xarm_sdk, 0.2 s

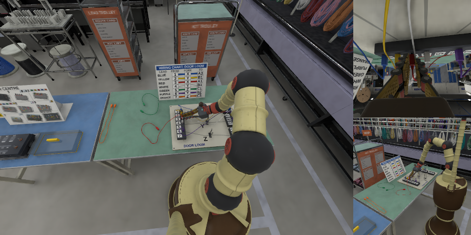R 550 -5 76, 23 82 -52, -96 27 0, 12. Base. Head -13 57. Camera 44 173 896, 53 -12 -84, -22 -98 0
arm.set_servo_cartesian([549.7, -5.2, 76.0, 179.7, 58.4, -106.1])
arm.set_gripper_position(74)
base.move(0.0, 0.0, 0.0)
head.move(-12.5, 57.2)

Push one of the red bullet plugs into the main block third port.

arm.set_servo_cartesian([550.1, -3.2, 65.6, 179.5, 57.9, -106.4])
arm.set_gripper_position(3)
base.move(0.0, 0.1, 0.0)
